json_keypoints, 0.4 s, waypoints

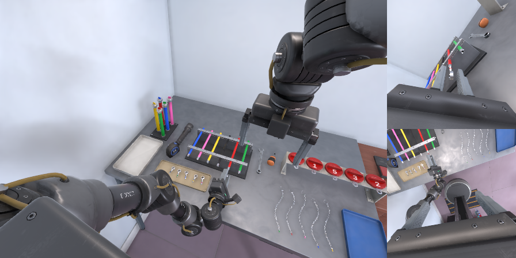R 456 28 470, 0 0 -100, 0 -100 0, 110. L 618 145 74, 99 10 -9, -4 -38 -93, 26. Camera 123 40 795, 64 35 -68, 48 -88 0
{"right": {"points": [456.0, 28.5, 589.7, 456.0, 93.4, 469.7, 456.0, -36.6, 469.8]}, "left": {"points": [498.6, 132.7, 84.8, 616.5, 136.3, 53.0, 618.5, 153.6, 95.4]}}

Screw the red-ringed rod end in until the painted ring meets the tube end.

{"right": {"points": [455.7, 28.2, 589.9, 455.7, 93.2, 469.9, 455.7, -36.8, 469.9]}, "left": {"points": [498.6, 132.4, 84.9, 619.1, 123.1, 67.0, 616.0, 166.4, 81.8]}}
